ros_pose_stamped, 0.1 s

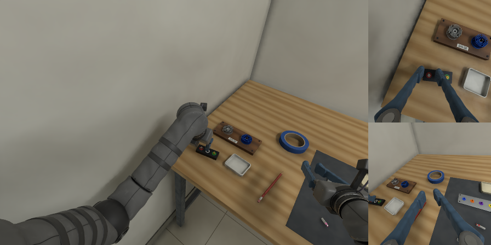R 563 -230 142, 87 13 -47, 14 -99 0, 22. L 630 127 38, 44 -8 -90, -17 -99 0, 31. Camera 119 35 639, 69 23 -68, 33 -94 1
right_pose: {position: {x: 0.5631, y: -0.2298, z: 0.1417}, orientation: {x: -0.856, y: -0.059, z: -0.512, w: 0.038}}
right_gripper: {position: 0.0220}
left_pose: {position: {x: 0.6301, y: 0.1267, z: 0.0384}, orientation: {x: 0.970, y: -0.084, z: 0.226, w: 0.020}}
left_gripper: {position: 0.0314}

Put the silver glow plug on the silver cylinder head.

left_pose: {position: {x: 0.6314, y: 0.1261, z: 0.0324}, orientation: {x: 0.970, y: -0.084, z: 0.226, w: 0.020}}
left_gripper: {position: 0.0154}
